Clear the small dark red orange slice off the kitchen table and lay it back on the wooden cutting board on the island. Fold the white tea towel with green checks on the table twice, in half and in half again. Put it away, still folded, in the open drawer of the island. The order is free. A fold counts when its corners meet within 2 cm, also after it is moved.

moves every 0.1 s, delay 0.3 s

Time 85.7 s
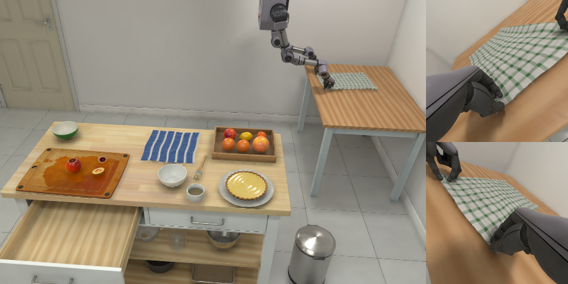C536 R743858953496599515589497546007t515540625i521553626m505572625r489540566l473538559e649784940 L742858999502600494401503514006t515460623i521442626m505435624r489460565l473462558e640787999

Rt503521491i499486494m500494498r500500497l500500498 Li499512496l500500498
Rr500500497l500500498 Lr500500497l500500498
Rr500500497l500500498 Lt502489495l500500498
Rr500501497l500501498 Li499513495r500499497l500499498
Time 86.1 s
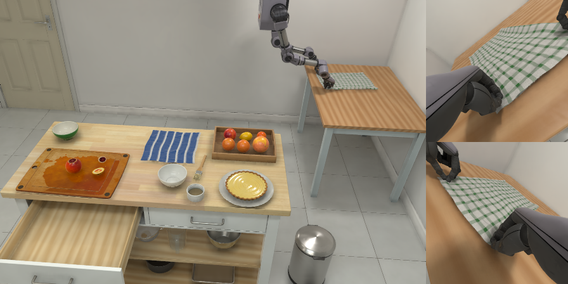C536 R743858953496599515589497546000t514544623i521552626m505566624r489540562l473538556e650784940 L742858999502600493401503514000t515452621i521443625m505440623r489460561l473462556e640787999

R493504499r500501497l500501498 L492505501l500499498
R486503498500499501500l500501498 L486504501l500499498
R478503498r500501498l500501498 L479504501500501501500r500499499
R474503498500498501500 L476504501499501501500l500499499
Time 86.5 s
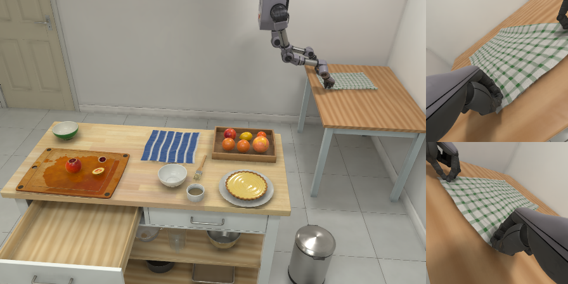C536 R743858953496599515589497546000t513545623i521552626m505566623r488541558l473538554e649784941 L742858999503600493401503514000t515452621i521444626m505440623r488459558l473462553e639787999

R475502499500498501500r500502499l500501499 L476504501r500499499
R475502499l500501499 L476504501499501501500r500499499l500499499
R474502499501499501500 L476503501499501501500
R474502499501498501500 L476503501r500499500
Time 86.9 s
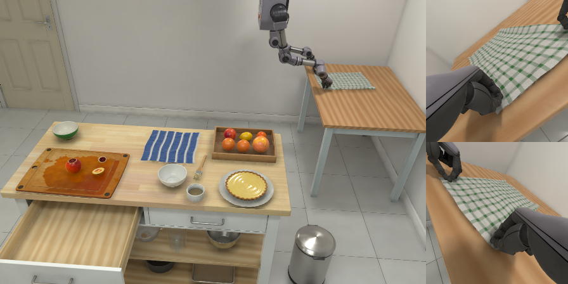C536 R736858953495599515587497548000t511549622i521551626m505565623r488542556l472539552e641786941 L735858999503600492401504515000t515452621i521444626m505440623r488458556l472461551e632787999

R475502498 L476503500499501501500
R476502498500498501500 L477503500498501501500m500504499
R475502499 L477503501
R476501499501498501500 L478503501
